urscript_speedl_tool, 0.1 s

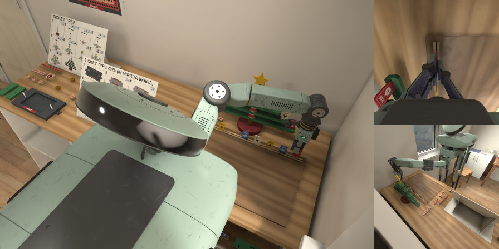R 458 914 716, 0 100 0, -48 0 -88, 2. Base. Camera 986, 0 73 69, 100 0 0

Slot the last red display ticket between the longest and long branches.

speedl(in_tool([-0.150, 0.040, -0.082, 0.00, 0.00, 0.00]), a=5)
rq_move(255)
set_base([0.000, 0.000, 0.00])
